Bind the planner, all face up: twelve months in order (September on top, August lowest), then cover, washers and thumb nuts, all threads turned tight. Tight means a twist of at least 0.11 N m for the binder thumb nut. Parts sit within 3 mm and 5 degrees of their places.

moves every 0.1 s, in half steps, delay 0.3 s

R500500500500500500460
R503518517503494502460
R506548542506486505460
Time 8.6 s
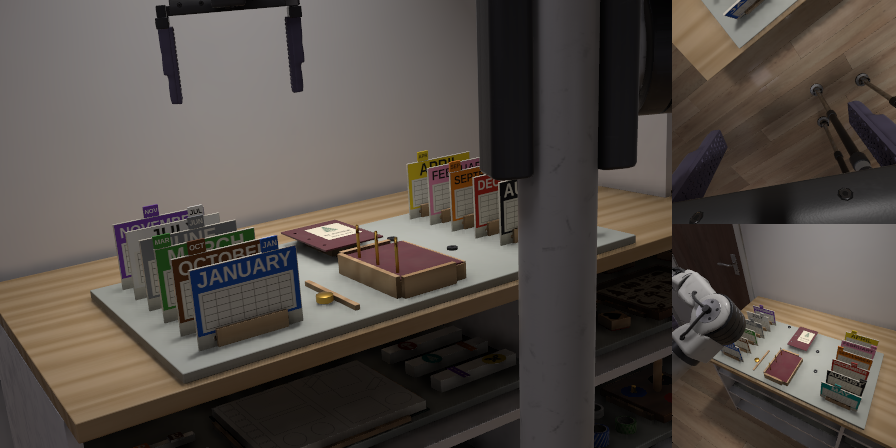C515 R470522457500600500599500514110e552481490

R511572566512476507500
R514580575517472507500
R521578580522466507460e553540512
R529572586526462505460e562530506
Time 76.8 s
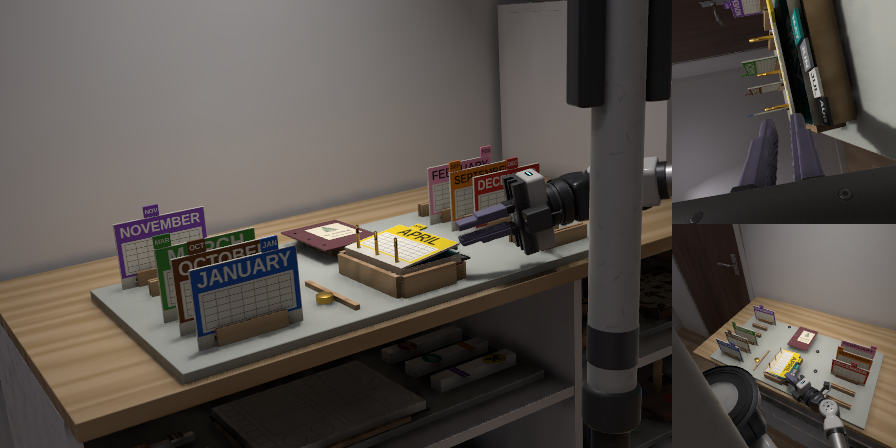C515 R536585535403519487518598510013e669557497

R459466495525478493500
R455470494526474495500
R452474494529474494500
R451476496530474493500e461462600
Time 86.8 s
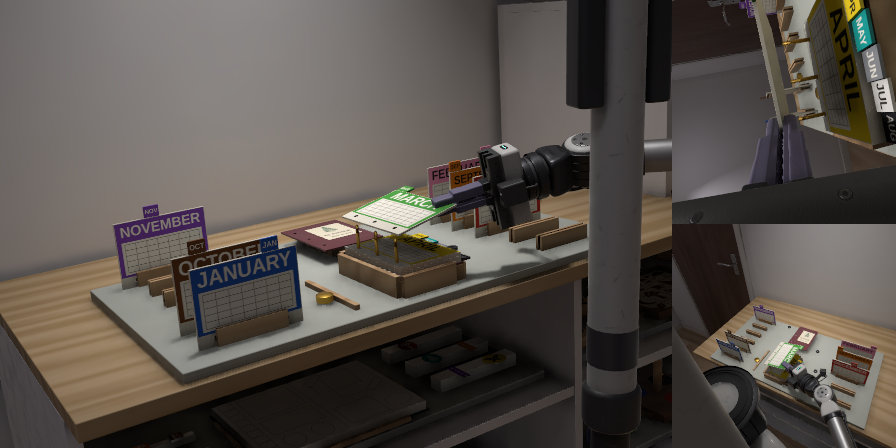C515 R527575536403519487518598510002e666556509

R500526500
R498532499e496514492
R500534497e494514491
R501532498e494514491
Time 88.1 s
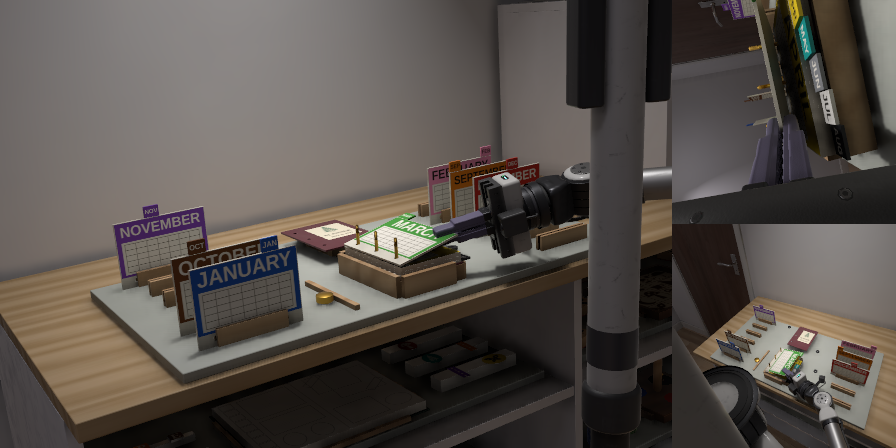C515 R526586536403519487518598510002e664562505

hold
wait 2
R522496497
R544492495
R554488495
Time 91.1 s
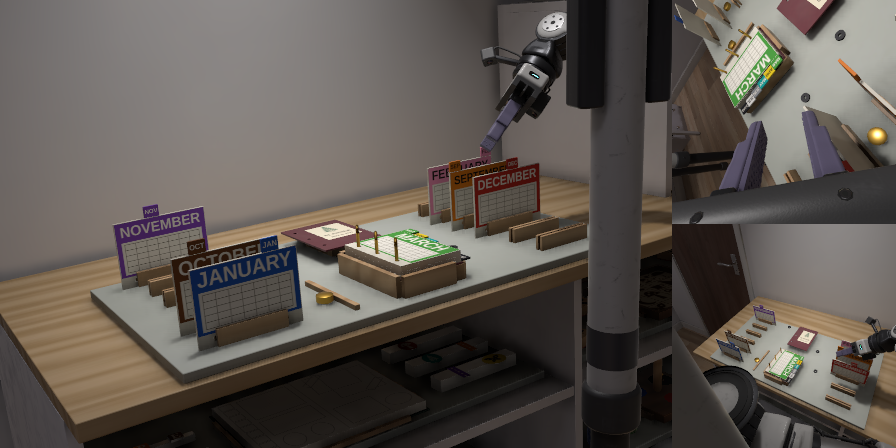C515 R556562586440568458489545589033e652530542

R515502571529474491500
R515504571530474493500
R513506569532474491500
R515508571532474491500e462476524
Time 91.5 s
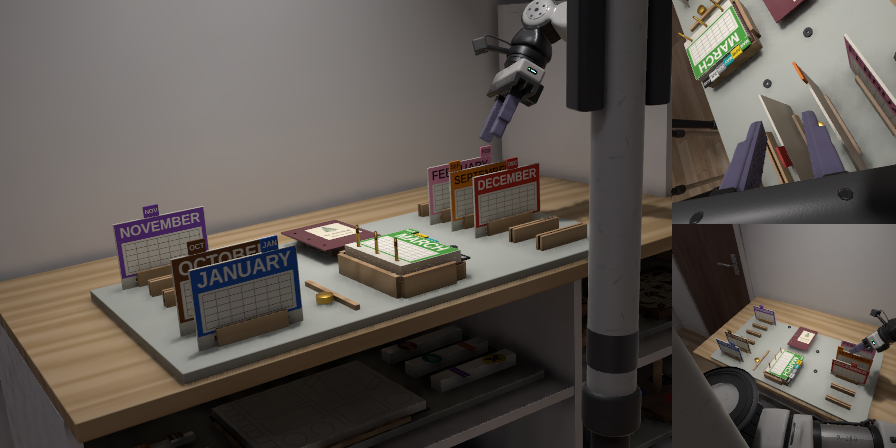C515 R559562600450579463474527593033e644524550

R514510572529474491500e459476522
R514516572525480493500e459484522
R512520568519484494500
R506522552512490497500
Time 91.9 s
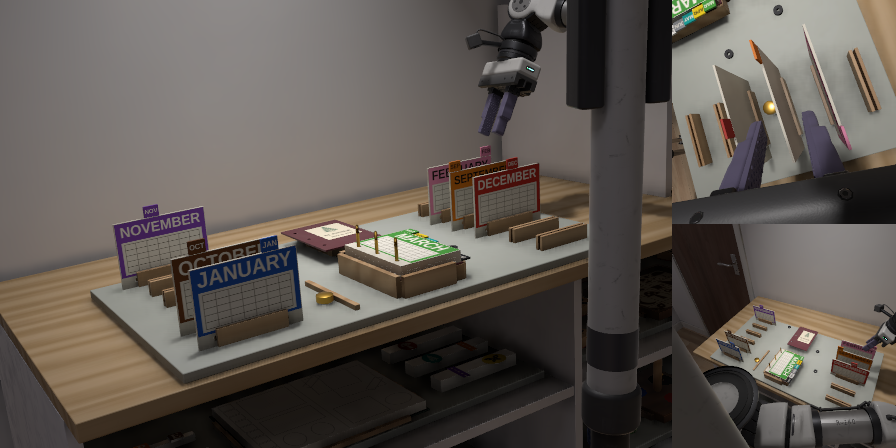C515 R561563614461588473458509590033e636520555

R501522533
R499516514503500500500
hold
hold
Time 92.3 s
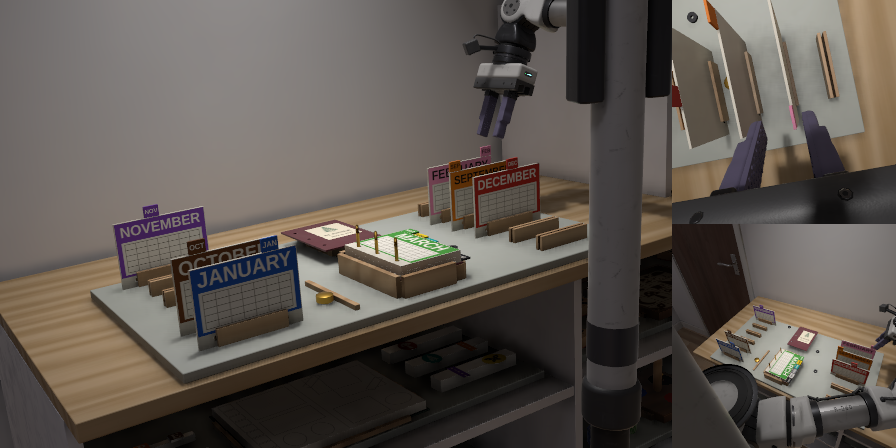C515 R563567626466592479449501586033e627518559

hold
R500500500
hold
hold
R494504498500500500497
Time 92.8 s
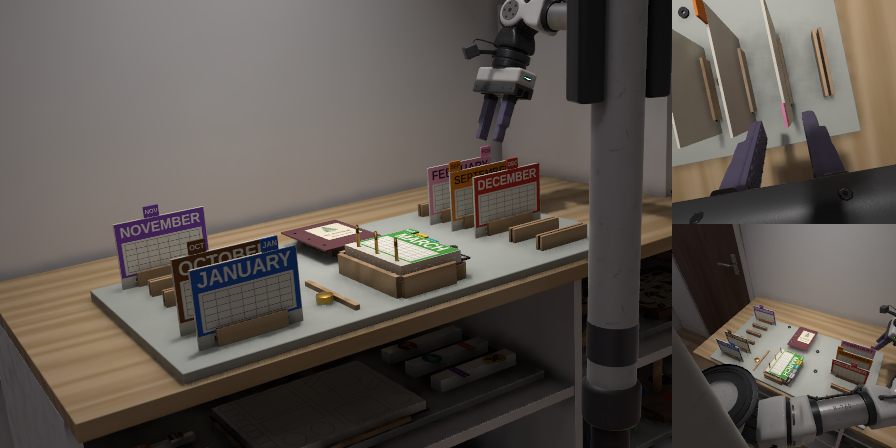C515 R563568627466592480449500586033e626519560

R489516494
R482536491
R480550490
R480550490503500500500
R486540492
R494522495
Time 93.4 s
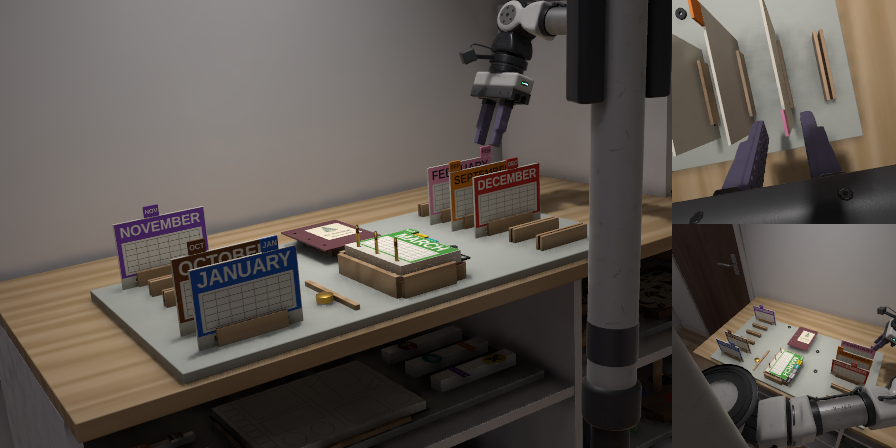C515 R561572626466592480449500586030e625521560

hold
hold
hold
hold
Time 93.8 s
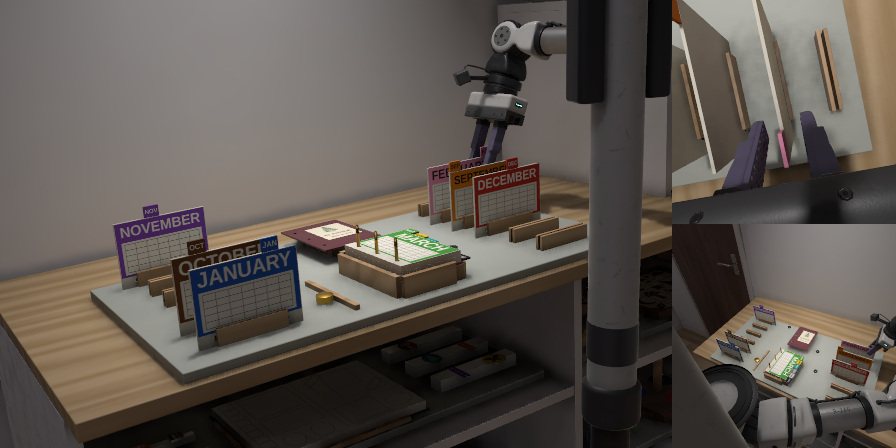C515 R558580625466592481449499586030e625525559

hold
R500504500
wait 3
R500500500500500500470
hold
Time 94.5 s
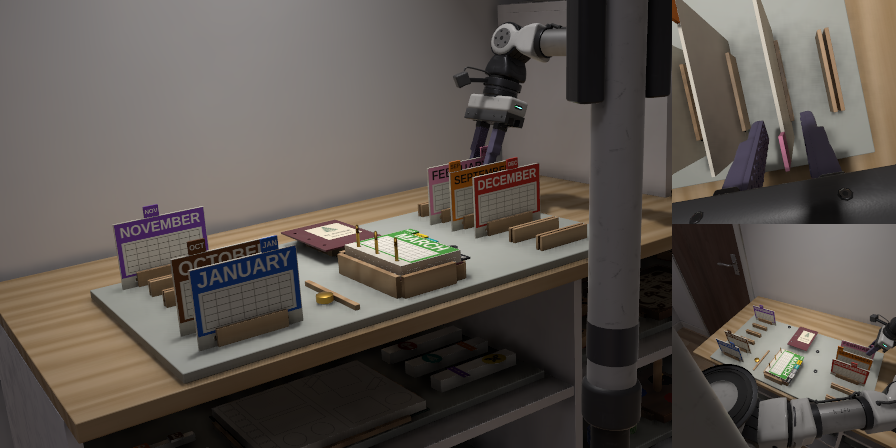C515 R558580625466592481449499586030e625526559

hold
hold
hold
hold
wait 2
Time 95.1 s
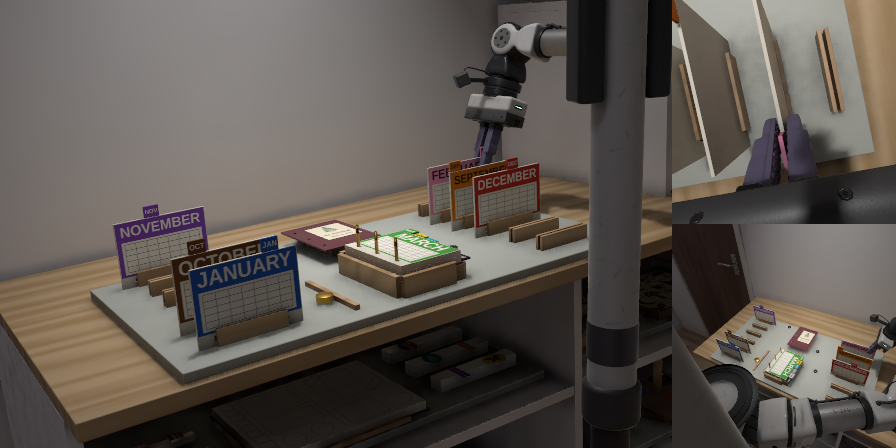C515 R558580625466592481449499586002e625526559

R500478500e500482503
R500452500e500470503
R494424495497502500500e503458502
R487412488493506502500
R481408476485514504500
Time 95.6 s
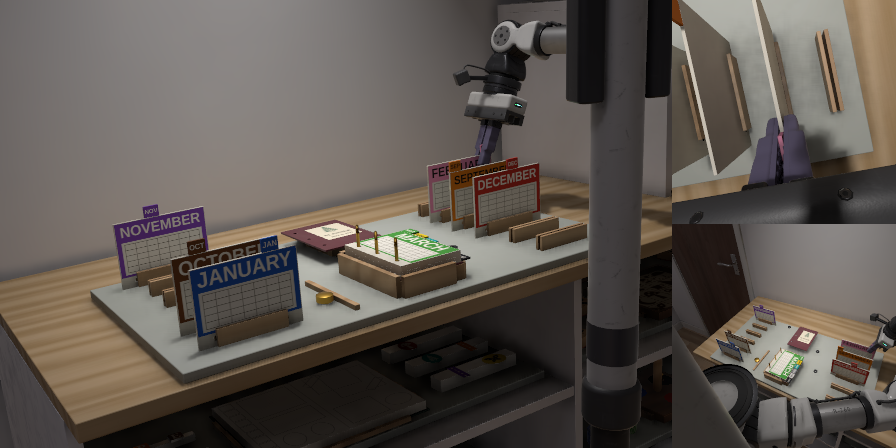C515 R558578625466592481449499586002e625525559

R477410468475520507500
R474424458471524509500e504478498
R472434454470526507500
R472442447470528507500
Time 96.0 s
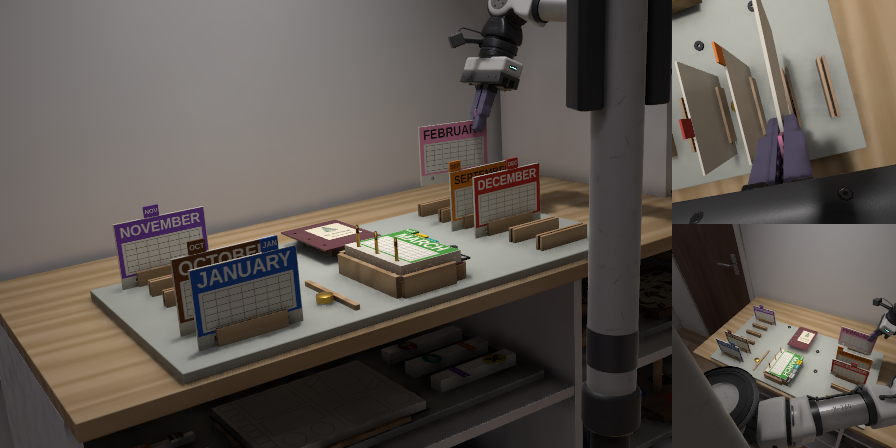C515 R555560621463590477455505589002e626517560

R471450441468526509500
R471458439468526509500e533508482
R470468433468526509500e537512480
R471476431468526509500e542516476
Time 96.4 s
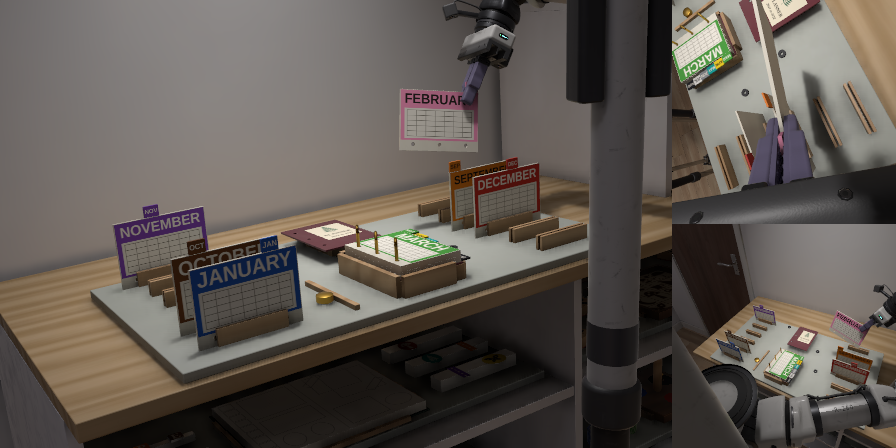C515 R550547611453582467471522593002e628514559

R471484429468526509500e541528475
R473494428468526509500e543534472
R473498428470526510500
R475510427470526507500
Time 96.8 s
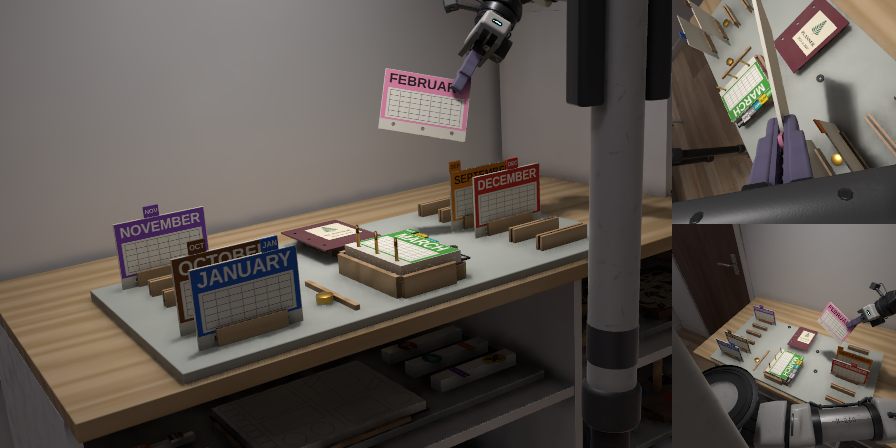C515 R544541598442571460486540590002e635516556

R475512429470526507500
R477518431470526507500e542540459
R478522432468528509500e543540455
R480526433468528509500e543542452
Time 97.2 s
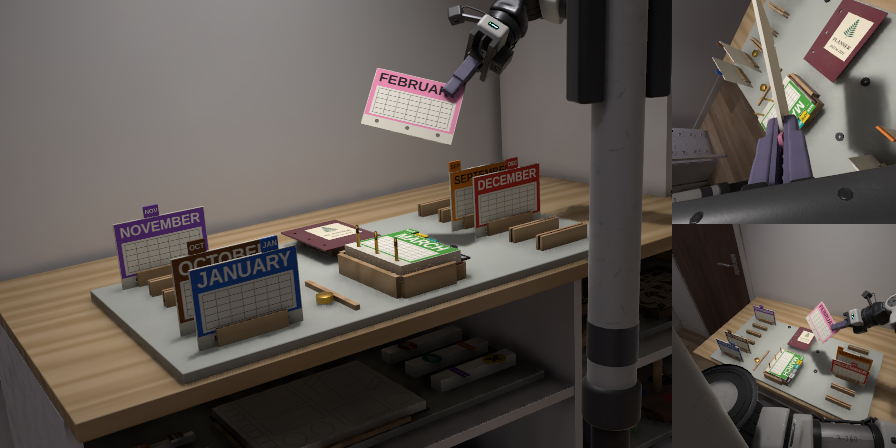C515 R539541583431559458500558581002e644523550

R481528434471526509500
R483530435471526509500
R483534438470526507500
R485536439470526507500e530540445
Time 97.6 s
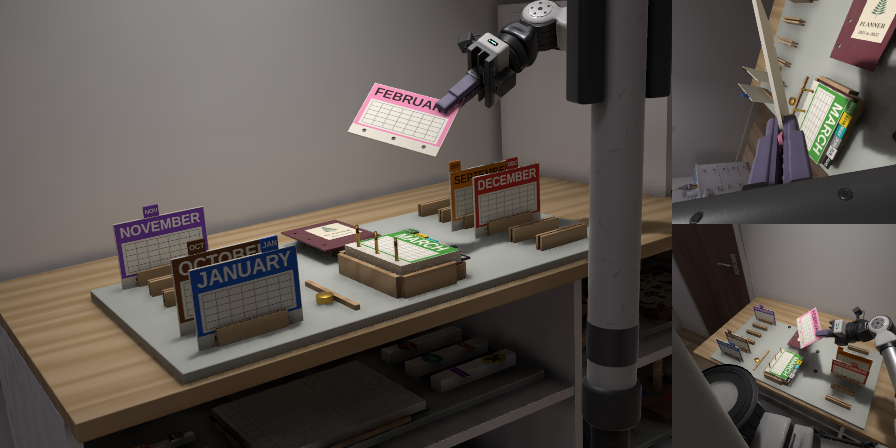C515 R534546570420546461511575565002e652531541

R487538441470526507500e529536444
R486540442471526509500e528534441
R487542443470526507500e524534441
R489544444470526507500e521532441
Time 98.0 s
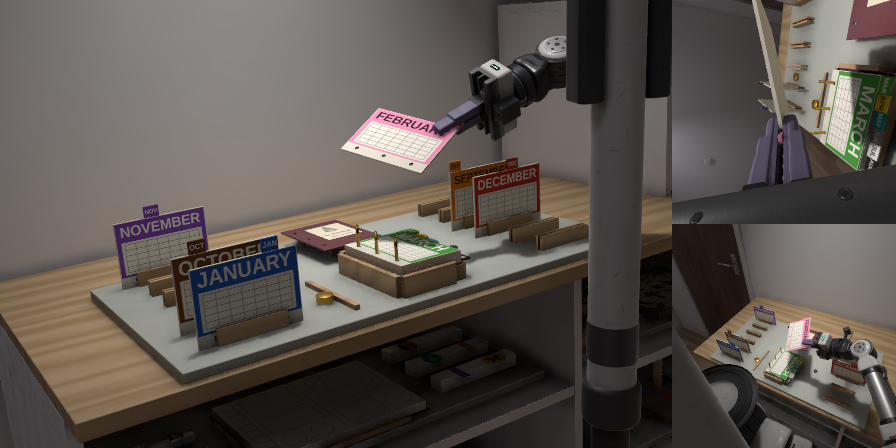C515 R531553557412534468517587546002e659541531

R489548444472526507500
R489554447476522505500
R491556451482516504500
R494554464489508502500
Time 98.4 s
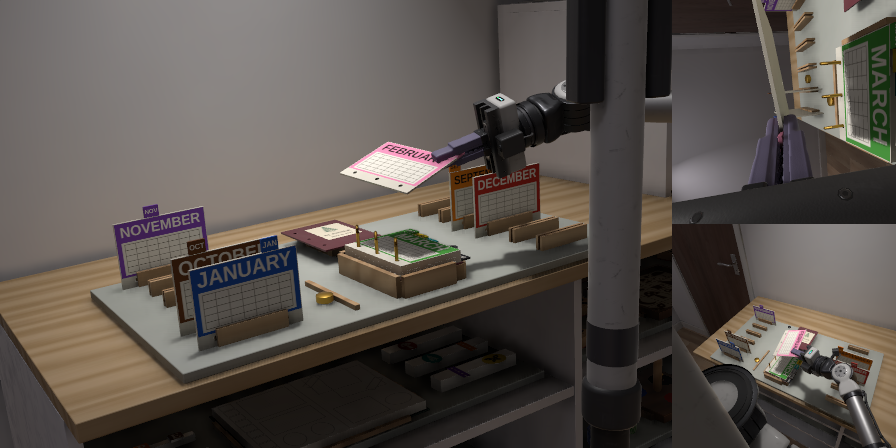C515 R529562546405523479518596523002e664548519

R497544478494504501500
R499526492
hold
hold
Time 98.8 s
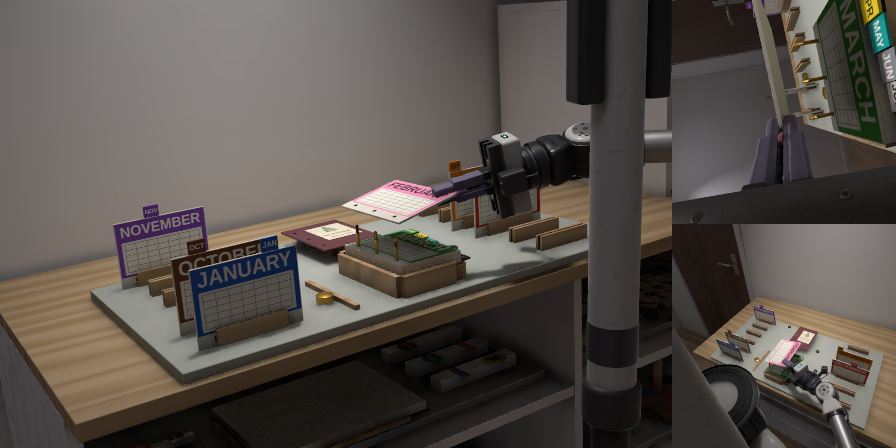C515 R527573537403519486517598510002e666554509

hold
hold
hold
hold
R498508499
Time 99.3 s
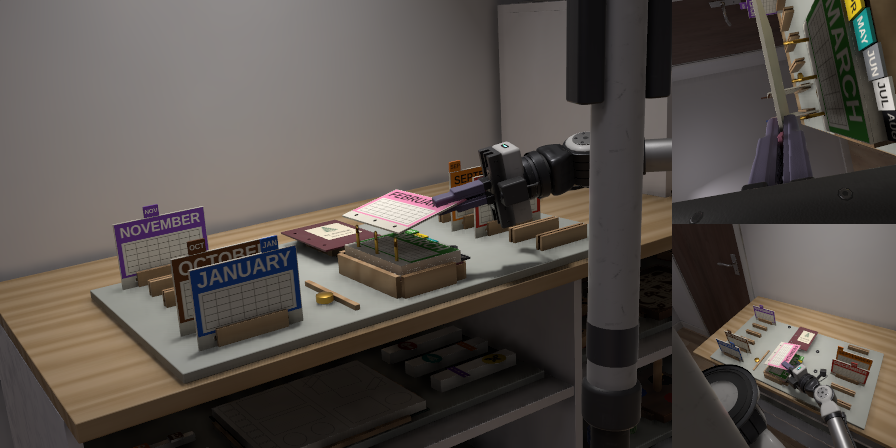C515 R527575537403519487518598510002e666556508

R500516497503500500500
R500520497
R500520500
R500524500
R500530500e493514492
R500532500e492516491
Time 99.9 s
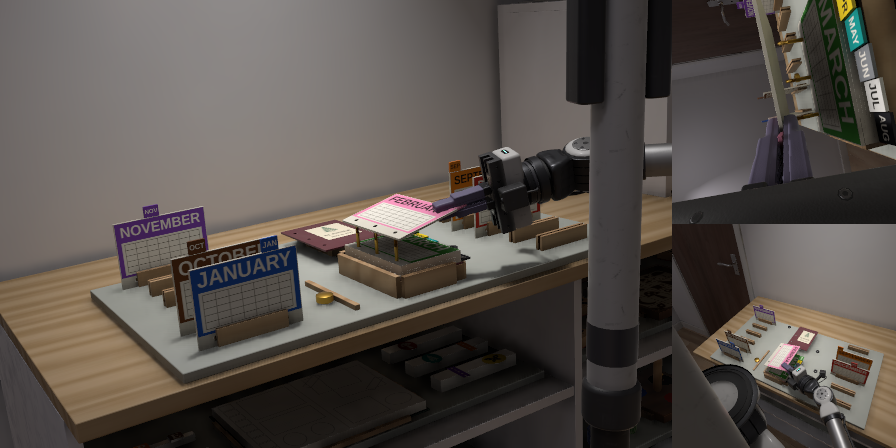C515 R527577536403519487518598511002e665557507

R500532500e492516491
R500520500
R500508500
hold
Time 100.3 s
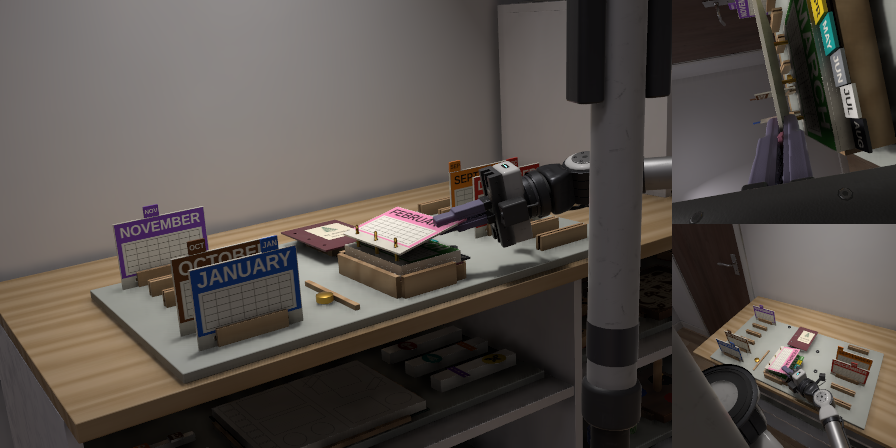C515 R527583536403519487518598511002e664560505

hold
hold
R500500500500500500510
hold
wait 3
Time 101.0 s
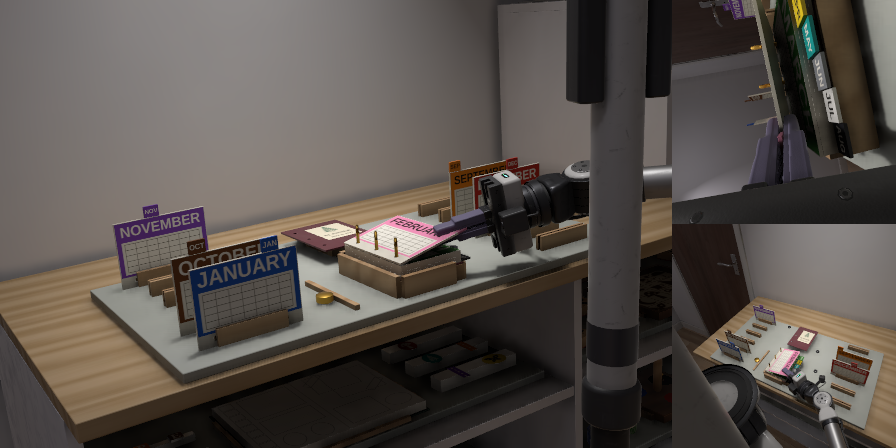C515 R527586536403519487518598511002e664561504

hold
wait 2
R522496497
R546492494
R564488495
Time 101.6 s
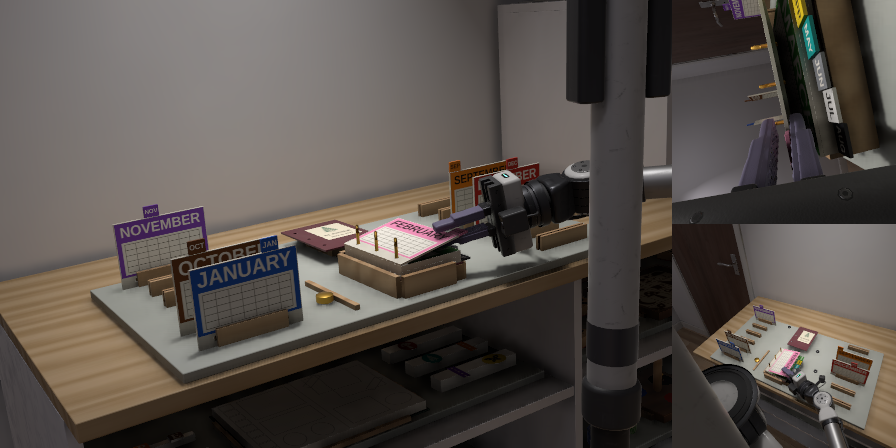C515 R527586536403519487518598511012e664561504

R565486493
R553482492502496501500
R534476491506494499500
R512468487511490498500e512470511
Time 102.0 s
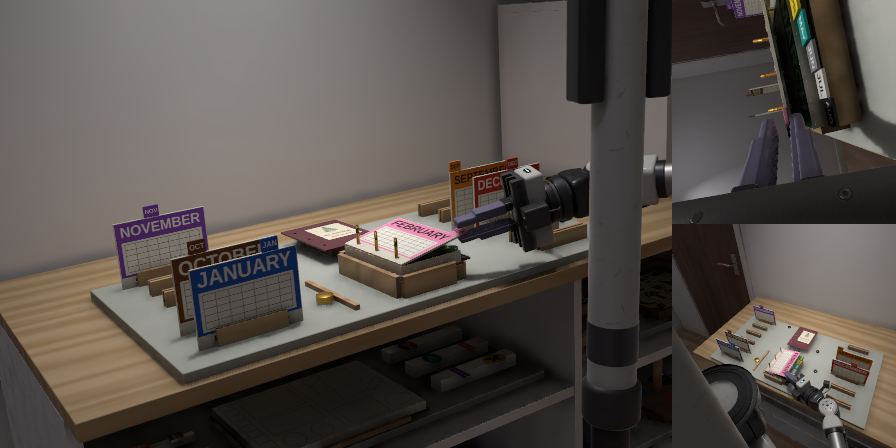C515 R536584535403519487518598511012e667560496

R493464482515484496520e509470534
R475464479522478494500
R467468478528476493500
R461472476530474493500
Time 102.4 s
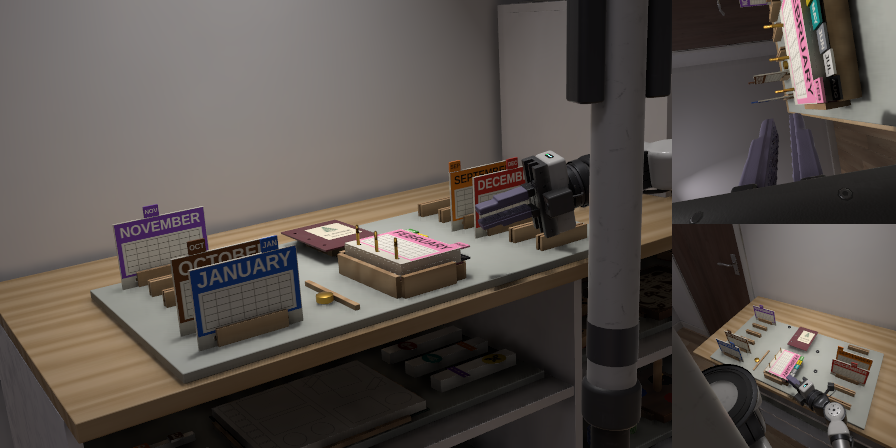C515 R542579533404521484518597517012e671555490

R458476476529474494500
R458478476529472494500
R455480477530474493500e469462596
R455482477530474493500e462456599
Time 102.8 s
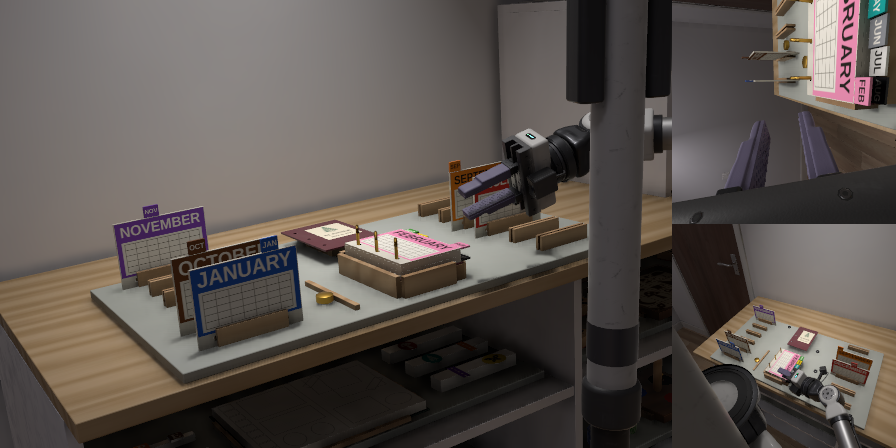C515 R535573528409530472518591538033e670550504

R455484477530474493500e453454597
R455486477529474494500e445456591
R452488477529474494500
R452490477530474493500
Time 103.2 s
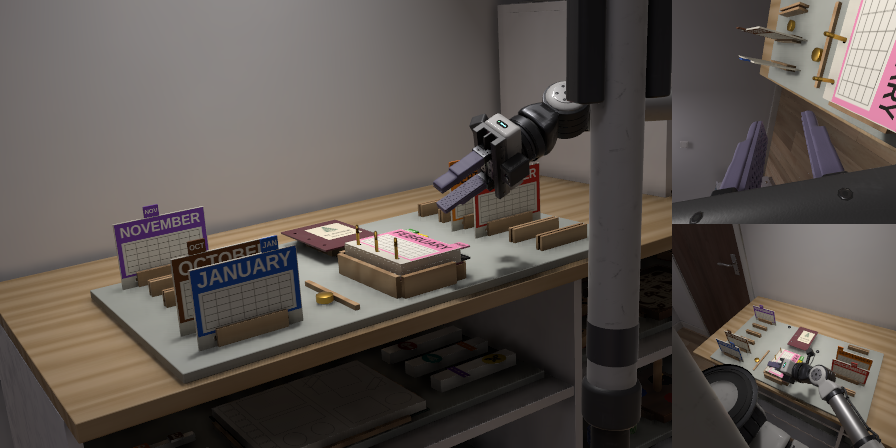C515 R526569523417541463513580559032e664542523

R454490478530474493500
R454490478529474491500
R453492480529474491500e413442570
R453494480530474493500e408440564
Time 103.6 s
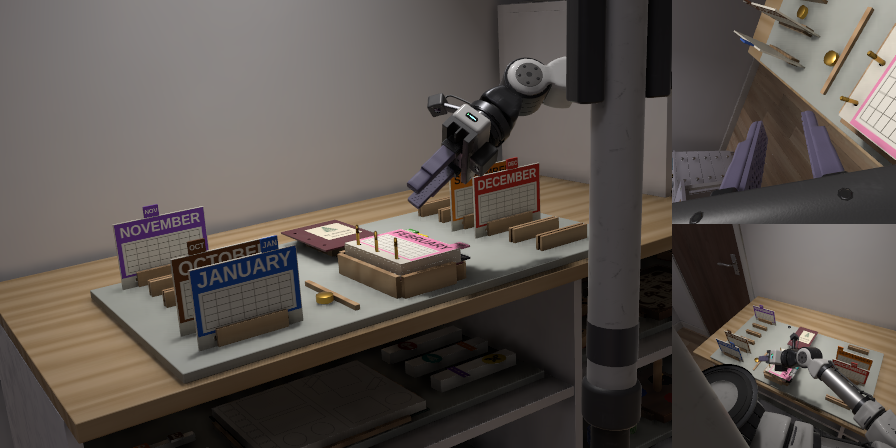C515 R516566519427554458504565576032e651533542

R453494483530474493500e405442554
R454494481530474493500e402446545
R451494482529474494500e400446538
R451498482529472494500
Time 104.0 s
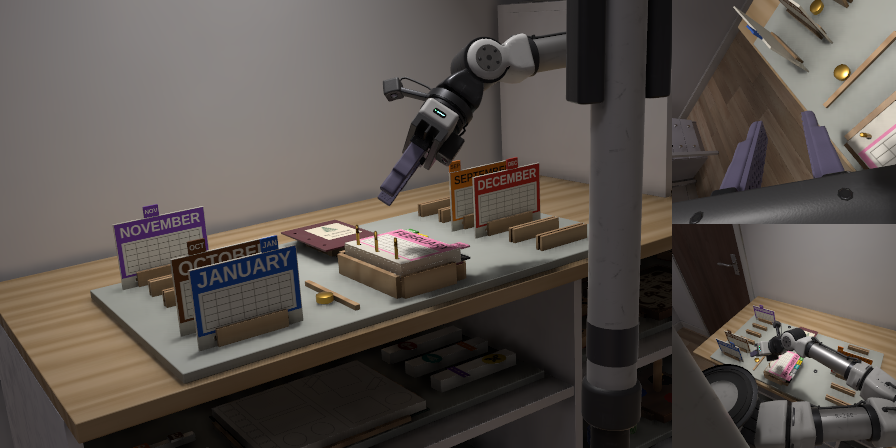C515 R507565514438566458492547588032e633522556

R452498484530472493500
R453500486530474493500
R453500486530474493500
R452502484529474491500e397452501
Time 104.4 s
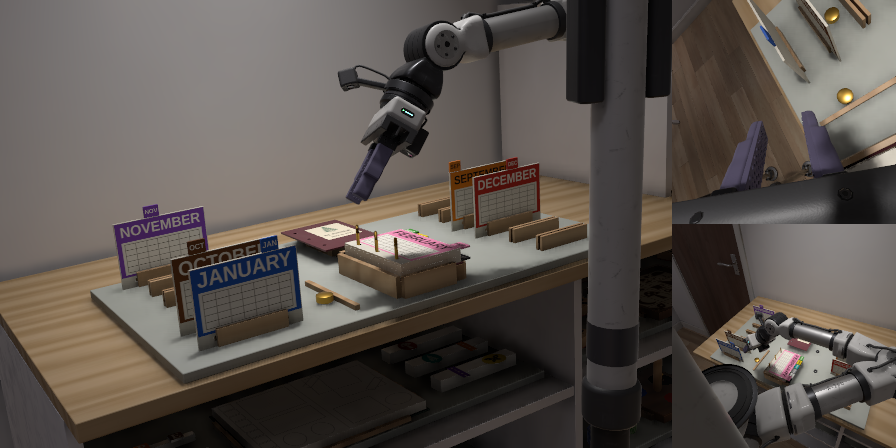C515 R497564510449577462476530593032e613511564

R452502484529474491500e398452494
R449506485528476493500e399462488
R447510484524480495500e406474486
R456516485515486496500
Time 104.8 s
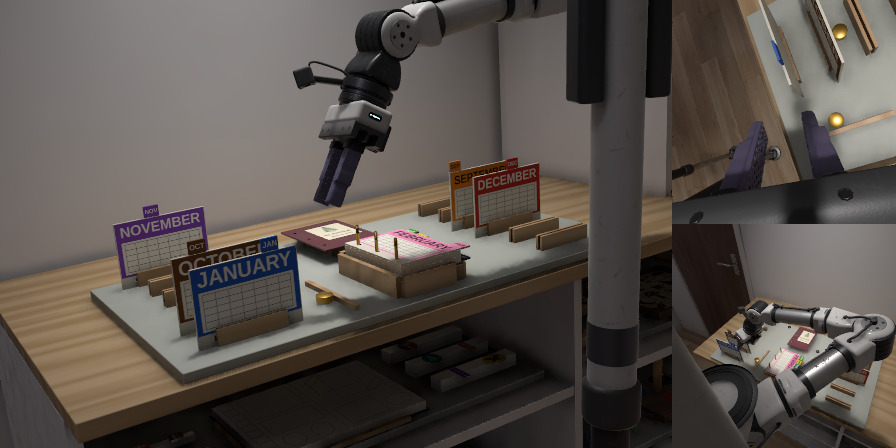C515 R487564507460587471460512591032e592502566

R468518489508492499500
R485514494
hold
R500500500
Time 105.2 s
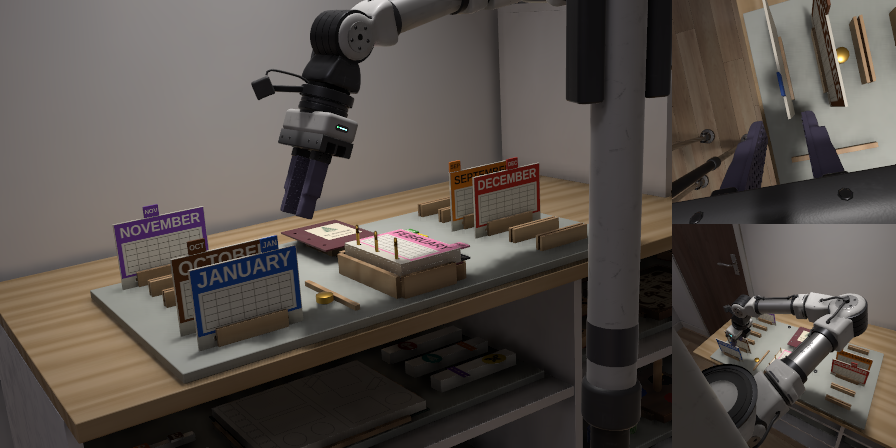C515 R478566504466592479449501586032e574497563

hold
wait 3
R494516498501500498497
R488534493
R483550490501502498500
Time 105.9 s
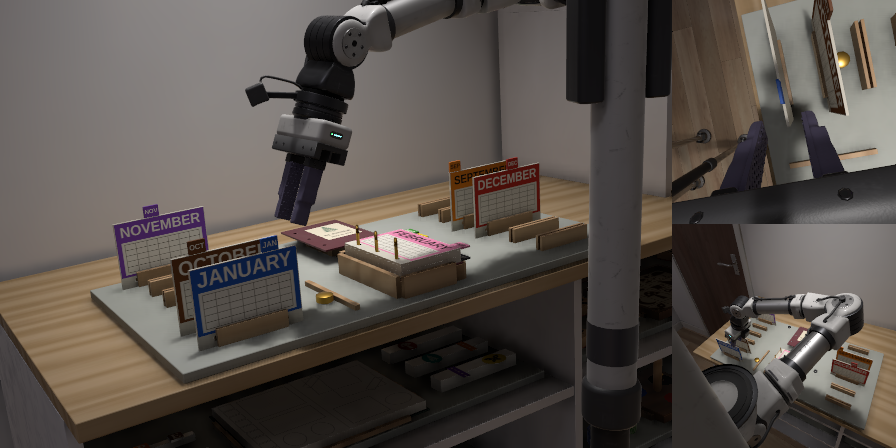C515 R476568503466592479449500586032e571497563

R483554490e468520493
R484548491
R488534493
R492518494
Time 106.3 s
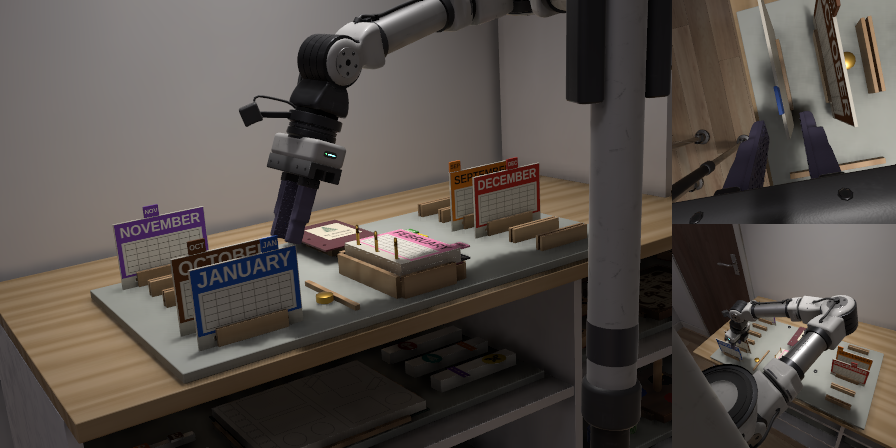C515 R474575502467592480449500586029e567500562

hold
hold
hold
R500500500500500500470
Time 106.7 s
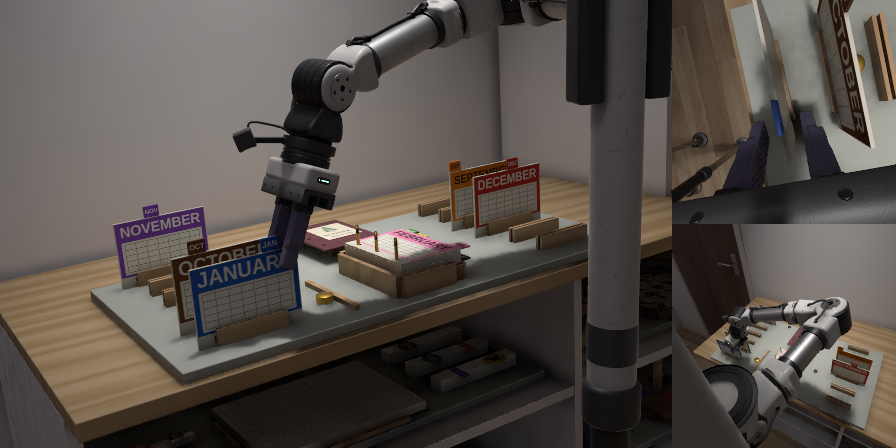C515 R472581501467592480449500586029e563504561

hold
hold
hold
hold
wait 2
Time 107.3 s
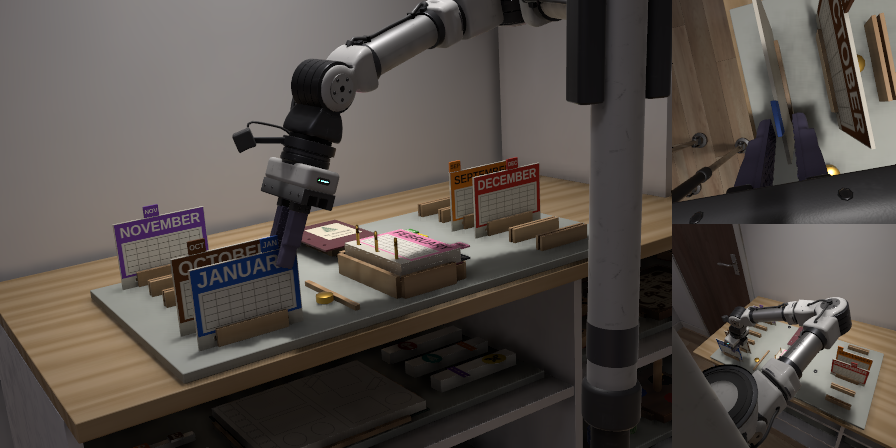C515 R472581501467592480449500586010e563504561

hold
R500478500
R502454501
R503432502497502500500e519466501
R508424503493508502500e532464504
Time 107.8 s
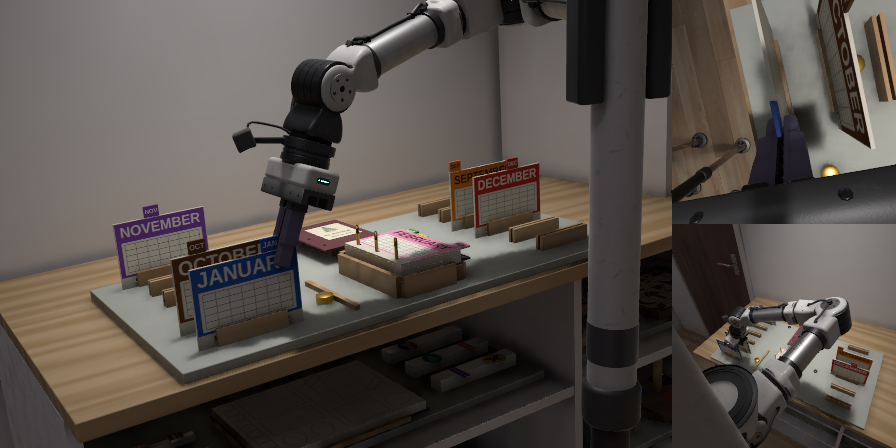C515 R472581501467592480449500586002e563504561

R514428508484514505500e550480510
R523442509475522507500
R528458516471526509500
R533470517471526509500
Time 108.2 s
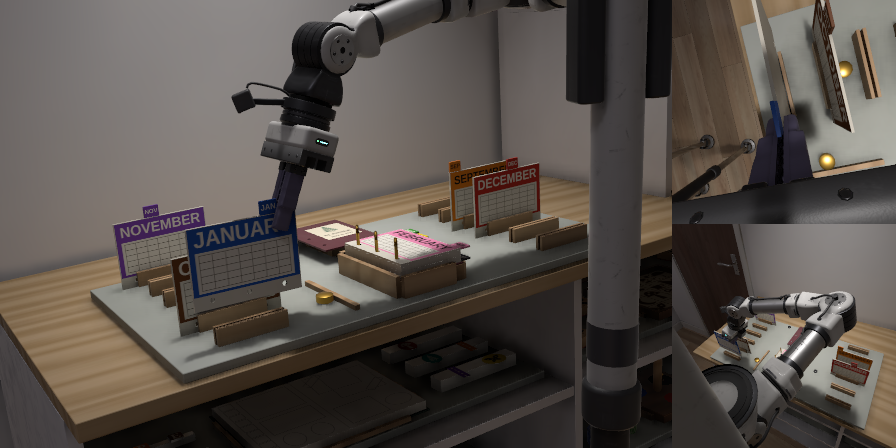C515 R473567501465591479452502588002e566498561

R536478519471526509500
R537482520470526507500
R539488521470526507500
R541492522470526507500e593540499
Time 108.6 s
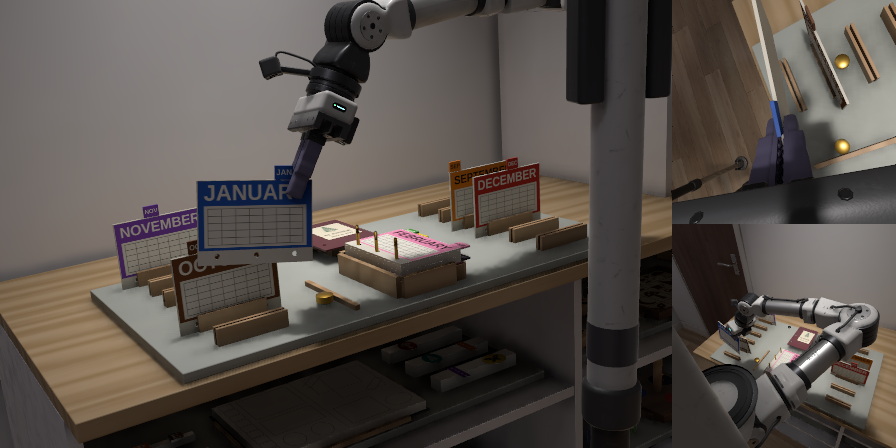C515 R479559504456584469468518593002e581500565

R542496524471524509500e593542492
R542500524471524509500e594546487
R539502524470526507500
R539504524470526507500
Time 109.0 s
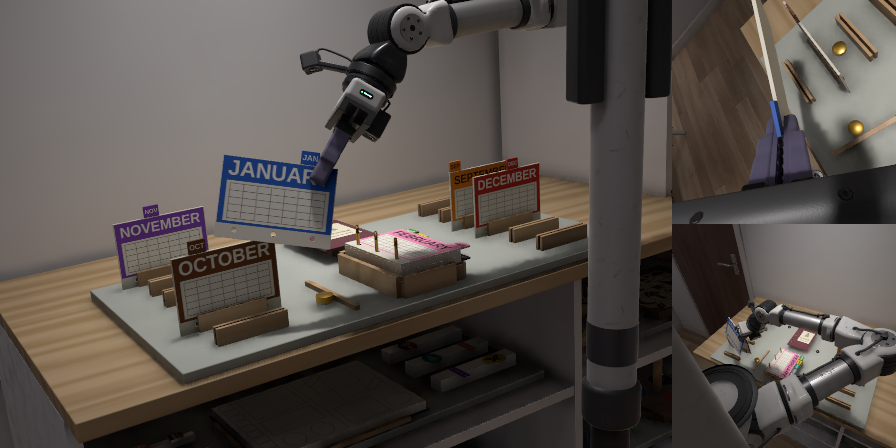C515 R487557509445574461484536592002e600508566

R538506526470526507500
R541508525471526509500
R541508525471526509500
R538508526470526507500
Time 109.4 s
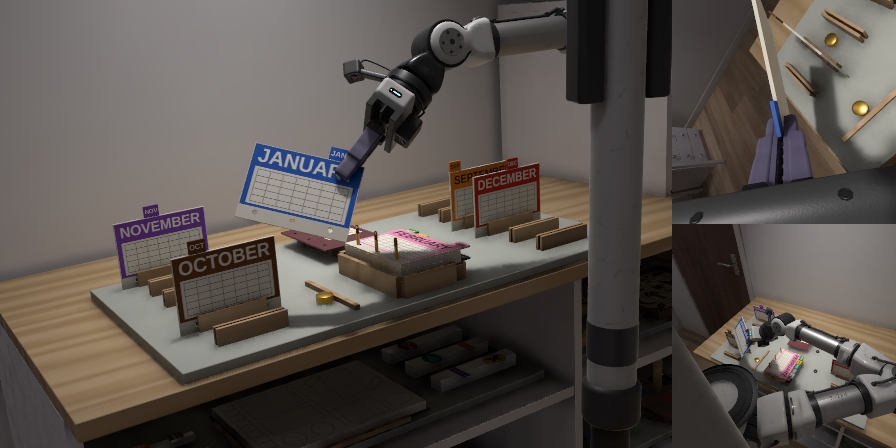C515 R495557514434562458497554584002e619518563

R538510526470524507500e570552445
R538514526471524506500
R538514526472526507500
R537514527471526509500
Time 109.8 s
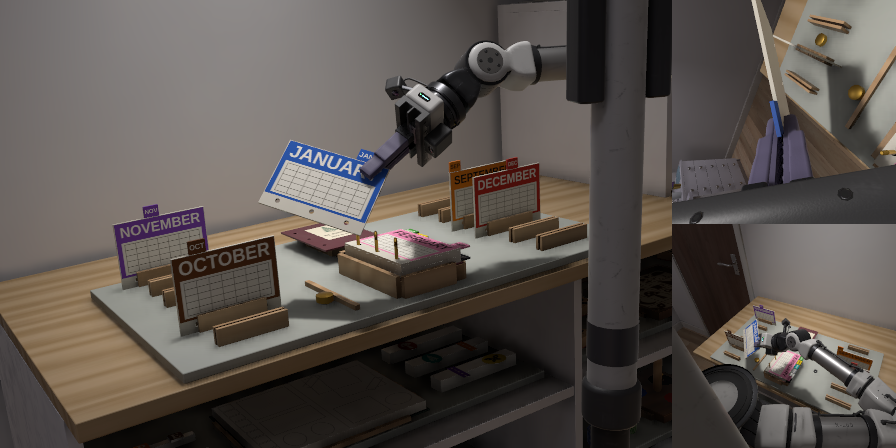C515 R503559520423549459508570571002e636530553

R537516527471526509500
R537518527470526507500
R535518526471526506500
R535520526471526506500
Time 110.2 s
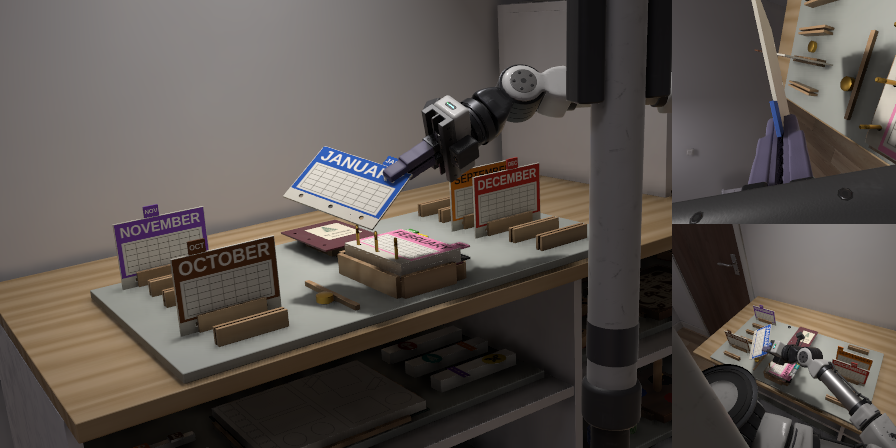C515 R511562525414537465515584553002e650540541

R535522523471526506500
R537524524472526507500
R537528524475522507500e523534422
R534534525478518506500e516532427
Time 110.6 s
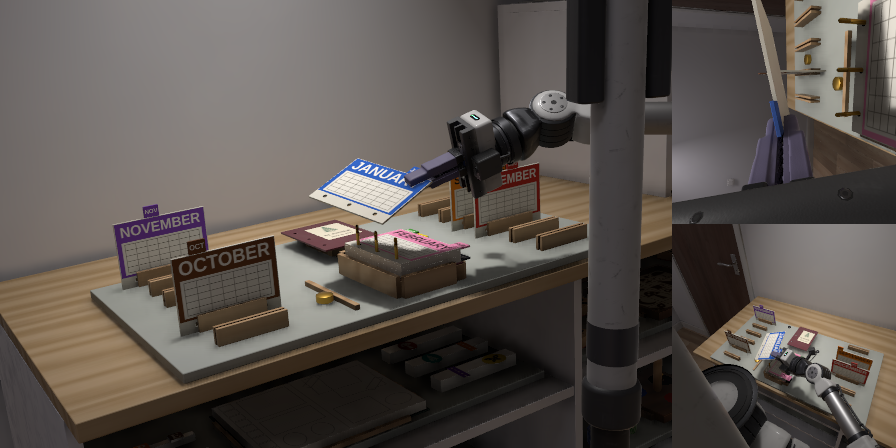C515 R518566531407527475519593531002e659550525

R526536519486512502500
R514534511494506501500
R508522503
hold
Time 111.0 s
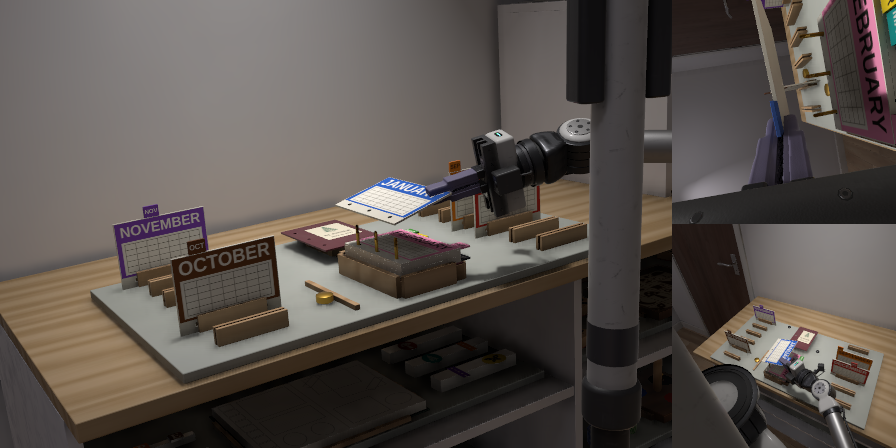C515 R525572536403519486517598512002e664557509

hold
hold
hold
hold
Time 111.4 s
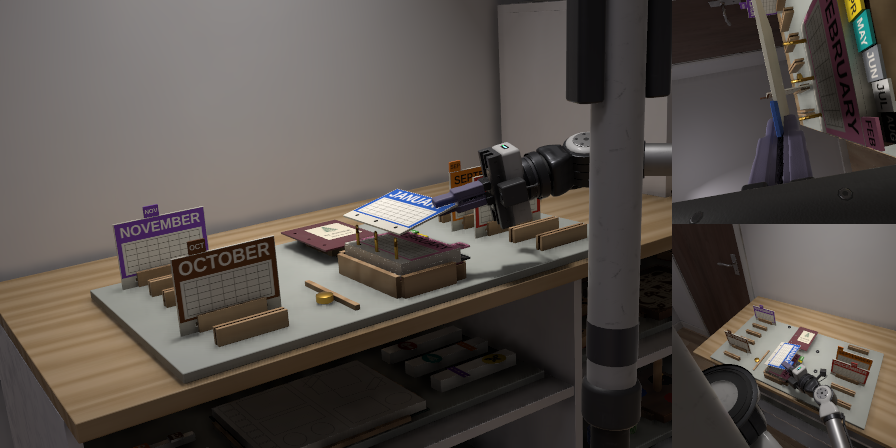C515 R527575537403519487518598511002e665560504

hold
R498508499499500502500
R497514498
R498518499
R500518500
R500522500
R500526500
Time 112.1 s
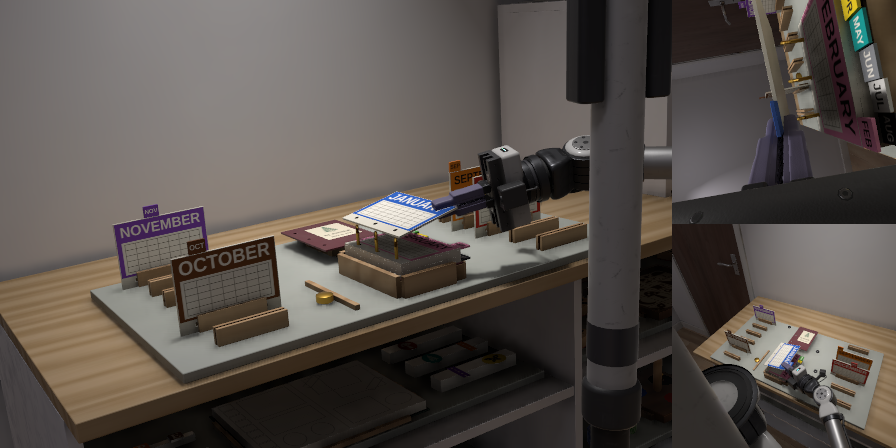C515 R527577536403518487517598510002e664561503

R500528500
R500528500
R498520499
hold
